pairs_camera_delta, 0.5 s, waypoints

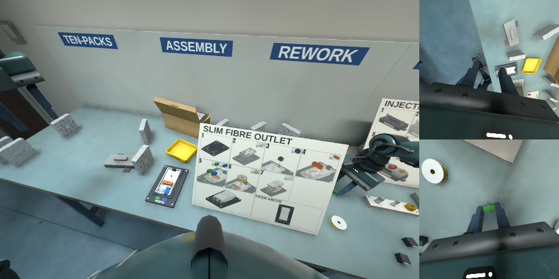R 455 175 553, -20 76 61, -37 -64 68, 26. L -382 -45 339, 1 73 69, 64 -53 56, 45. Base. Head 0 43. Camera 523, 0 -73 -68

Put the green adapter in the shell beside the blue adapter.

R: position x=-2 y=-7 z=-7 rotation rx=+0.1 ry=-0.4 rz=-0.4 grip=-7 | L: position x=+0 y=+0 z=+0 rotation rx=+0.0 ry=+0.1 rz=-0.1 | base forward=+0 left=+0 turn_left=+0.0 | head pan=+0.1 tilt=-0.4
